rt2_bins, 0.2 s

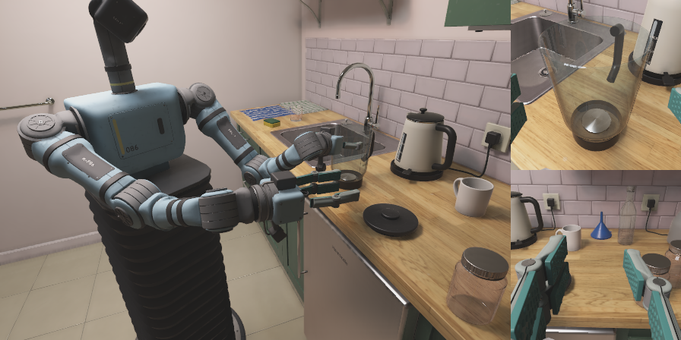R 609 149 261, 40 91 -7, 92 -40 0, 50. L 381 500 198, -20 94 -28, 98 20 0, 120. Camera 877 -283 545, -69 58 -43, 67 74 -7

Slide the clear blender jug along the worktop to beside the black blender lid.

0 128 128 112 128 128 128 148 128 128 112 128 128 128 0
